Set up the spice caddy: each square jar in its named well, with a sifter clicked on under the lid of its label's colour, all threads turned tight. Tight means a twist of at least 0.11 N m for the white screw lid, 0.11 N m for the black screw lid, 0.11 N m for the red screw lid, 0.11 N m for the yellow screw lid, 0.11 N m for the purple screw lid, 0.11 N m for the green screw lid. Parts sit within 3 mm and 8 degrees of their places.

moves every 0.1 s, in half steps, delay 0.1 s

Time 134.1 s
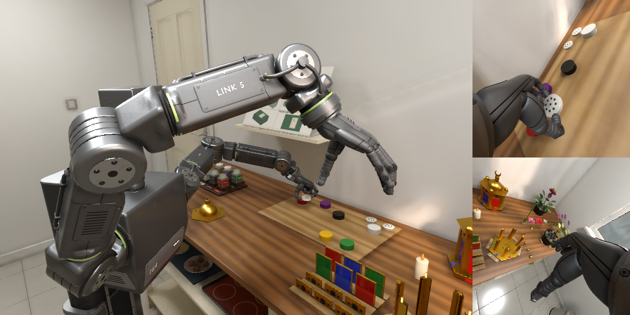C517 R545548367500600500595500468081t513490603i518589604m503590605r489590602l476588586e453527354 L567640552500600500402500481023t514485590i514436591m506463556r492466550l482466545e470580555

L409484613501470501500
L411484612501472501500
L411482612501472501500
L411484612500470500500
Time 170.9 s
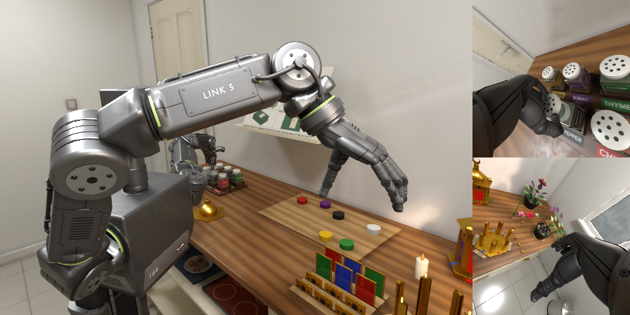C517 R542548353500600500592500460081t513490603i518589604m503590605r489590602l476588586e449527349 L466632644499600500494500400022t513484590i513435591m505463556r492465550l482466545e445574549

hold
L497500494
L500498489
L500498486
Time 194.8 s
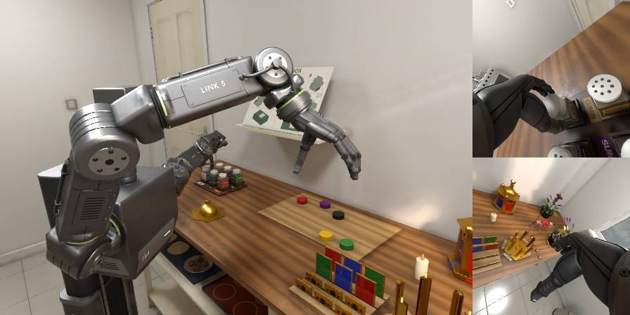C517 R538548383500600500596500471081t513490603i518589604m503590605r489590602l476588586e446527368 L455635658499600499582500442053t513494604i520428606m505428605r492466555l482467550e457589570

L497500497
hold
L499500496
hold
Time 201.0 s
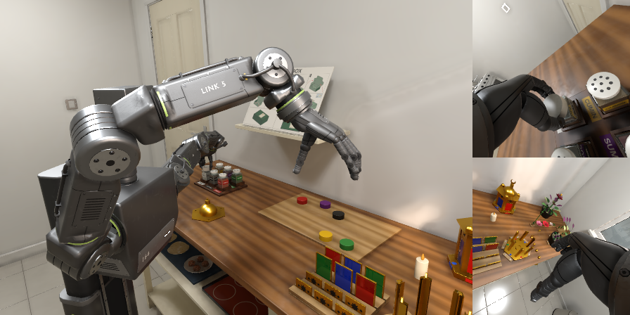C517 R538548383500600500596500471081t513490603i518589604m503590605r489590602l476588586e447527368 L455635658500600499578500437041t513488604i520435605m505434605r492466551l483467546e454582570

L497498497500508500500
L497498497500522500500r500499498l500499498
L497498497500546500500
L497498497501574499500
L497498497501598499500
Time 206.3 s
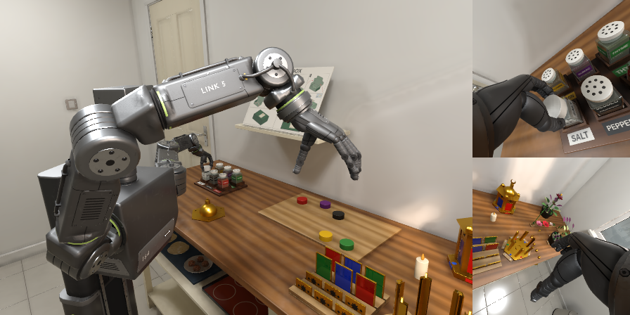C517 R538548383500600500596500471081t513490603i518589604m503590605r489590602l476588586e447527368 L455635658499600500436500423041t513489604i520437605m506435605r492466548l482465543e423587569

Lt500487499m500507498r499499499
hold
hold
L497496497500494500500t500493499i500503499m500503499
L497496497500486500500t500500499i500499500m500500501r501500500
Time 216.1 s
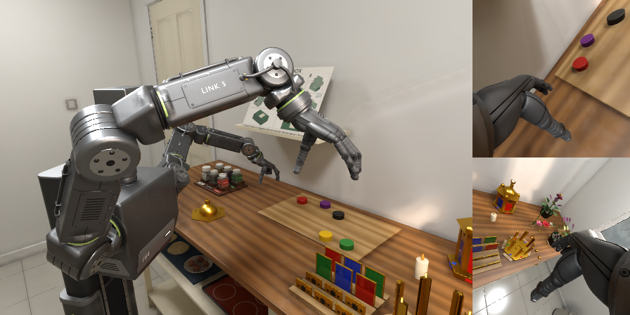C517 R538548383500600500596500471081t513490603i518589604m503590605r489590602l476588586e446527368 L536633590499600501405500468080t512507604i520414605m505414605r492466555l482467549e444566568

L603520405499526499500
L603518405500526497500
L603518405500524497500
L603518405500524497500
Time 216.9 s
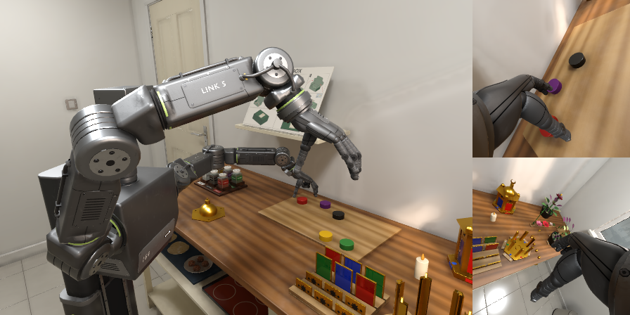C517 R538548383500600500596500471081t513490603i518589604m503590605r489590602l476588586e446527368 L572640559499600500400499496080t512507604i520414605m505414605r492466555l482467549e474595564

L602516407501518499500
L594516411501516499500
L580518424501514499500
L562518441501512499500
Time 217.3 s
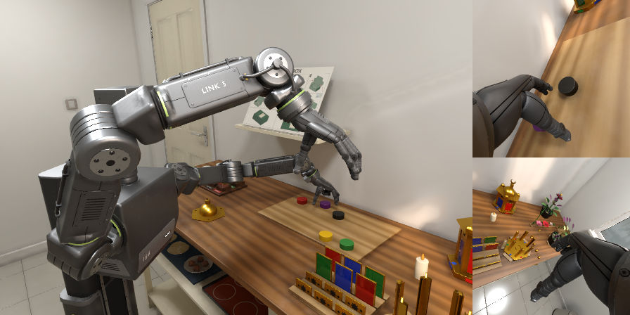C517 R538548383500600500596500471081t513490603i518589604m503590605r489590602l476588586e446527368 L590643544499600499400499507080t512507604i520414605m505414605r492466555l482467549e493607550

L541516462
L522514477
L509508489500502497500
hold
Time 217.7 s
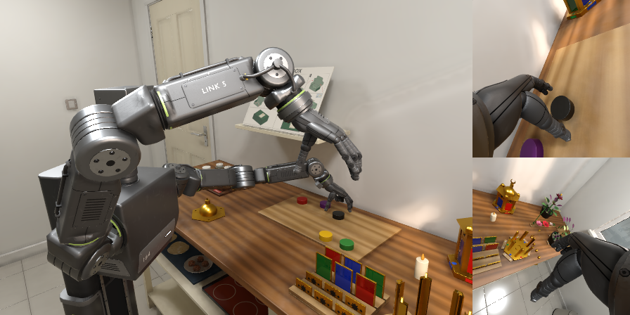C517 R538548383500600500596500471081t513490603i518589604m503590605r489590602l476588586e446527368 L599647536499600500401499512080t512507604i520414605m505414605r492466555l482467549e502609540

L499500499
hold
hold
L497516497t500497500i500503500m500502500
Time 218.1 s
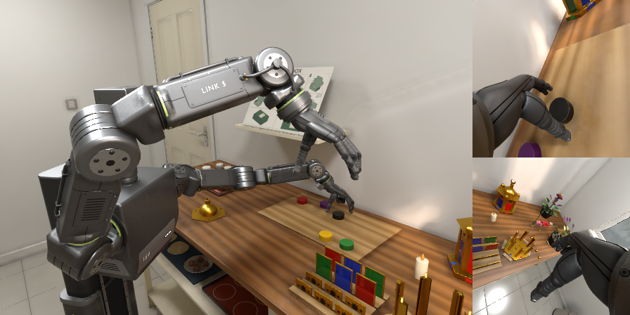C517 R538548383500600500596500471081t513490603i518589604m503590605r489590602l476588586e446527368 L599648536500600499401500512080t512507604i520414605m505414605r492466555l482467549e502609539

L499530496t500491500i500509500m500508500
L499530496t500488500i500512500m500512500
Lt500489500i500511500m500512500
Lt500488500i500512500m500512500
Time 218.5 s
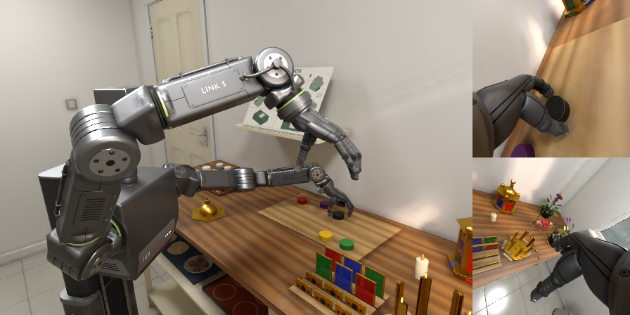C517 R538548383500600500596500471081t513490603i518589604m503590605r489590602l476588586e446527368 L600652536500600499401500512060t513497605i520425605m505424605r492466555l482467549e502610538

Lt500488500i500512500m500512500
Lt500488500i500512500m501512500
L496494501t500501500i500501500m501507500
L491480503500498500500t501495499i499501499m500500499e497488508
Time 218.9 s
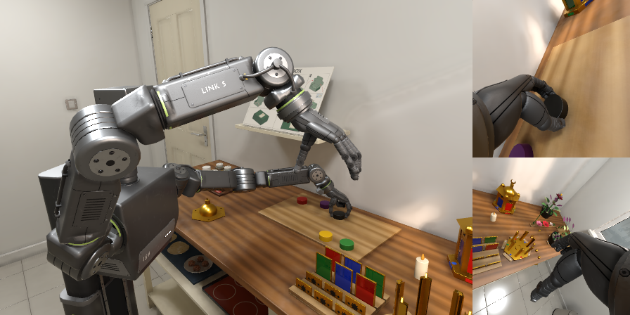C517 R538548383500600500596500471081t513490603i518589604m503590605r489590602l476588586e446527368 L600652536500600499401500512042t512490605i521436606m505435606r492466555l482467549e502611538

L484466509500494500500t501489498i499502499m499501498r500500498l501500498
L465454524500484500500t501485498i499504499m499503498
L444450542500474500500t501488499m500505499r500500497
L423456559500464500500t500488499i499508499m500507499l501500498
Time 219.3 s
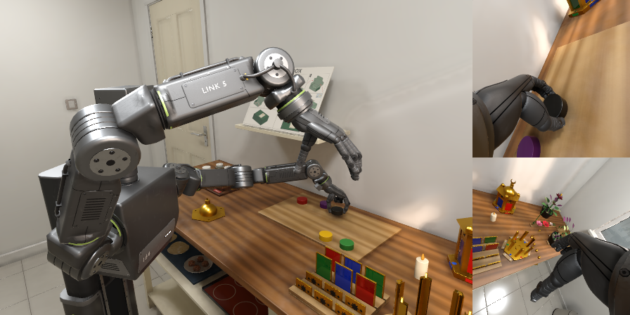C517 R538548383500600500596500471081t513490603i518589604m503590605r489590602l476588586e446527368 L597647538500600500400500507041t513488604i520434605m505434605r492466553l482467548e500609542

L410462568500456500500r500500498
L403470575500452500500r500500498l500500498
L400476578500452500500
L399478579500452500500t501487498r500500498l500500498
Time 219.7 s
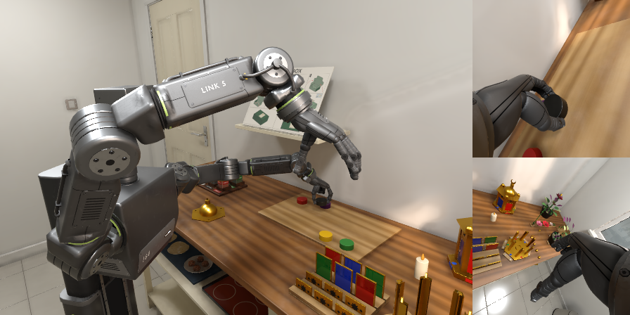C517 R538548383500600500596500471081t513490603i518589604m503590605r489590602l476588586e446527368 L582642550501600500402501483041t512488605i520435605m505435605r492466551l482467546e487604556

L396480582500452503500
L394480583500452503500i500506499r500499498l500499498
L393480585500452503500
L391478586500454500500e417408523
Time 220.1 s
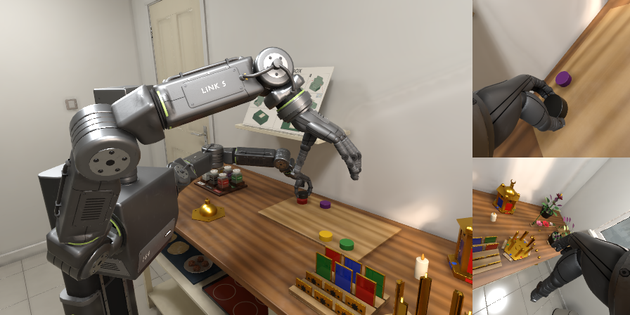C517 R538548383500600500596500471081t513490603i518589604m503590605r489590602l476588586e446527368 L566639563501600500410501457041t512488604i520435605m505435605r492466549l482466544e471592566

L390478587500454500500
L390478587500456500500r500499499l500499500
L390478587499456501500
L390478587499458501500
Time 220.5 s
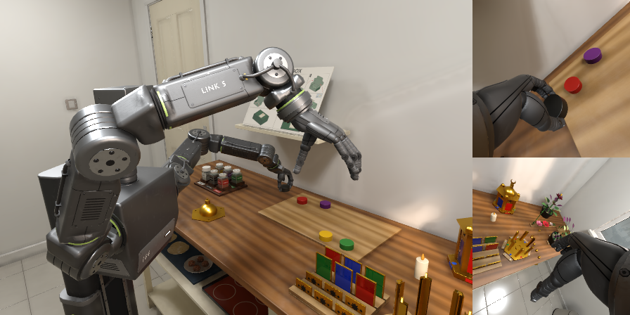C517 R538548383500600500596500471081t513490603i518589604m503590605r489590602l476588586e446527368 L548635577501600500424501435041t512488604i521435605m505435605r492465548l482466543e457576569

L390478587499460501500
L391478586501462501500r499499499
L391478586501464501500
L391478586501468501500
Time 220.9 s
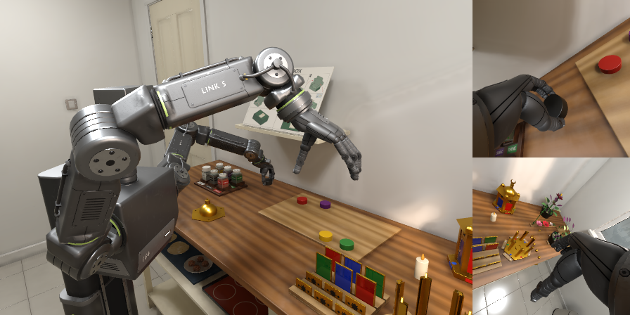C517 R538548383500600500596500471081t513490603i518589604m503590605r489590602l476588586e446527368 L530632592501600500441501420041t512488604i521435605m505435605r491464547l482465543e445565568

L391478586500468500500
L391478586500470500500
L391478586500472500500
L391480586501474501500
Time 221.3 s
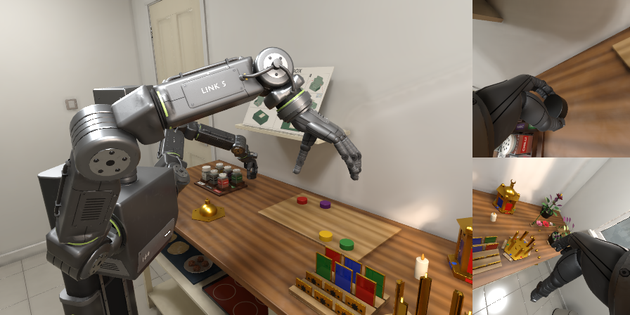C517 R538548383500600500596500471081t513490603i518589604m503590605r489590602l476588586e446527368 L512629606501600500456500410041t512488604i521435605m505435605r491464547l482465543e434559565

L391480586501474501500
L391486586501476501500
L391490586500478500500
L391494586500478500500
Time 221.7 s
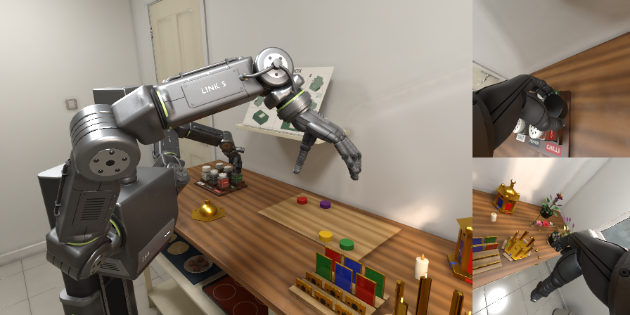C517 R538548383500600500596500471081t513490603i518589604m503590605r489590602l476588586e447527368 L495627620501600500469500405041t512488604i521435605m505435605r491464547l482465543e426557562

L391494586500480500500
L394496583501480501500
L402496576501482501500
L419502563501486501500
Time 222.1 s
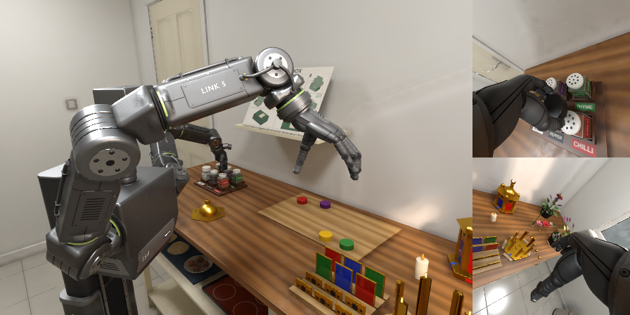C517 R538548383500600500596500471081t513490603i518589604m503590605r489590602l476588586e447527368 L477626635501600500481500402041t512488604i521435605m505435605r491464547l482465543e420559562

L438508548501490501500
L460514530501494501500
L477514516500496500500
L489510505
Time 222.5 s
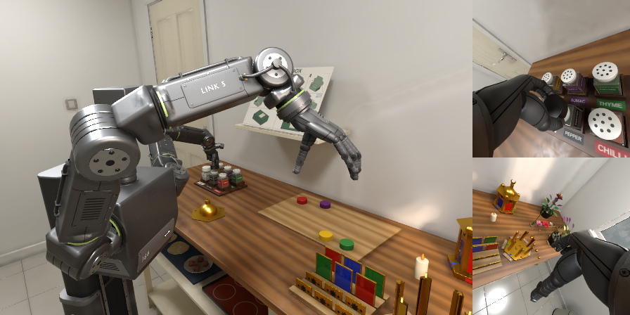C517 R538548383500600500596500471081t513490603i518589604m503590605r489590602l476588586e447527368 L467628642500600500486500401041t512488604i521435605m505435605r491464547l482465543e418562562

hold
hold
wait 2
L499502499
L497508497
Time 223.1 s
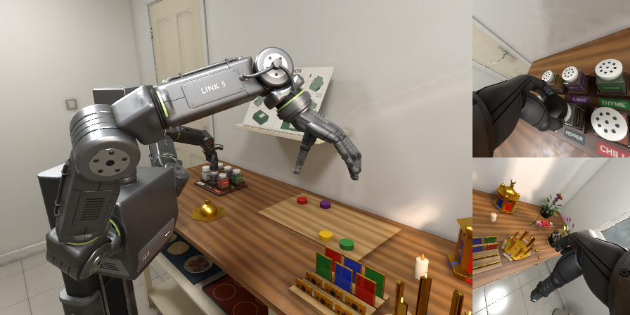C517 R538548383500600500596500471081t513490603i518589604m503590605r489590602l476588586e447527368 L466629643500600500487500401041t512488604i521435605m505435605r491464547l482465543e418563563

L496512498
L496512498
L497512497
L497512497
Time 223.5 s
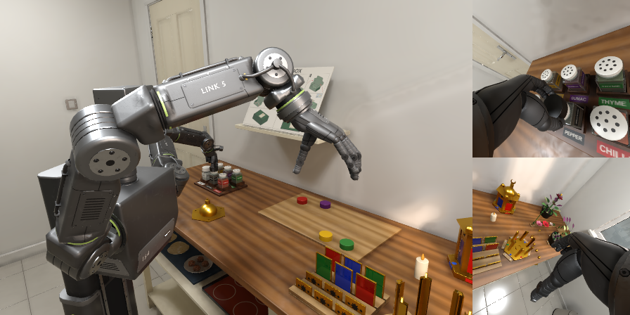C517 R538548383500600500596500471081t513490603i518589604m503590605r489590602l476588586e447527368 L466631643500600500487500401041t512488604i521435605m505435605r491464547l482465543e418564563

L497512497
L499510499
L499510499
L499510499
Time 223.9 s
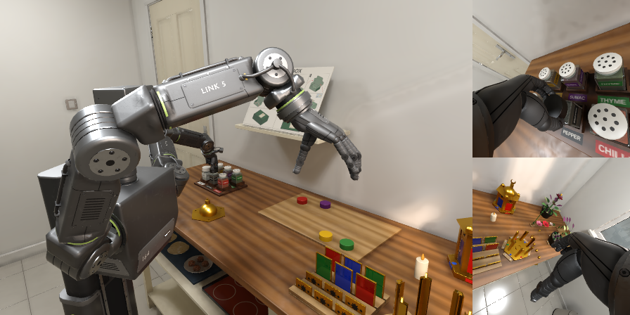C517 R538548383500600500596500471081t513490603i518589604m503590605r489590602l476588586e447527368 L466633643500600500487500401041t512488604i521435605m505435605r491464547l482465543e418565563

L499510499
hold
hold
hold
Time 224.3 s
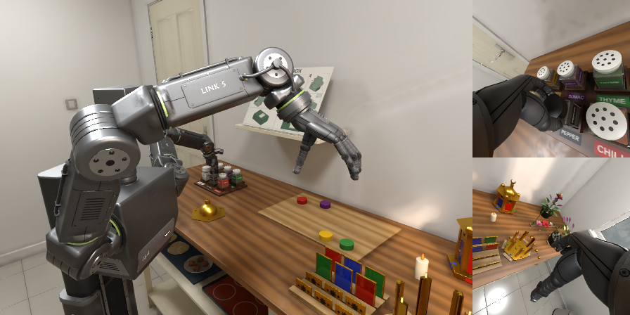C517 R538548383500600500596500471081t513490603i518589604m503590605r489590602l476588586e447527368 L466634643500600500487500401041t513488604i521435605m505435605r491464547l482465543e418565564

L497500500500514500500
L499500501500532500500
L499500501500560500500
L499500501500586500500
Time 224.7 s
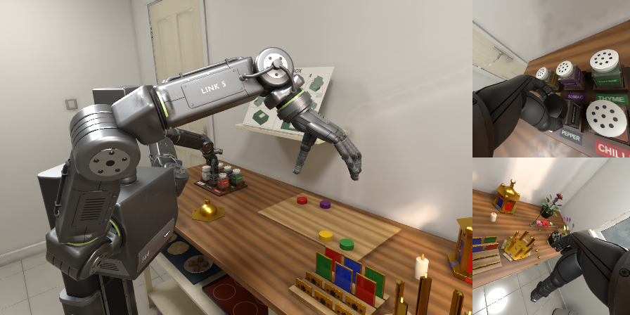C517 R538548383500600500596500471081t513490603i518589604m503590605r489590602l476588586e447527368 L466634643500600500480500402041t513488604i521435605m505435605r491464547l482465543e417566564

L497500500500608500500
L497500500501622499500
L497500500500630497500
L499500499500628497500
